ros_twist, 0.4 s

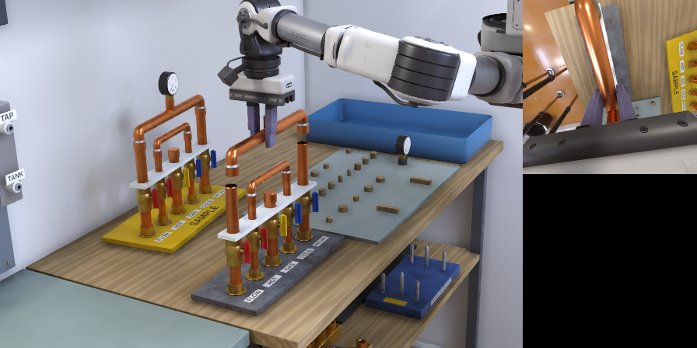R 631 244 267, 0 3 -100, 100 0 0, 21. Base. Camera -157 1541 756, 49 -80 -34, -86 -51 -4

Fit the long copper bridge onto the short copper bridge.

twist: {linear: {x: -0.014, y: 0.031, z: -0.014}, angular: {x: 0.00, y: 0.00, z: 0.00}}
gripper: {position: 0.000}
cmd_vel: {linear: {x: 0.000, y: 0.000}, angular: {z: 0.000}}
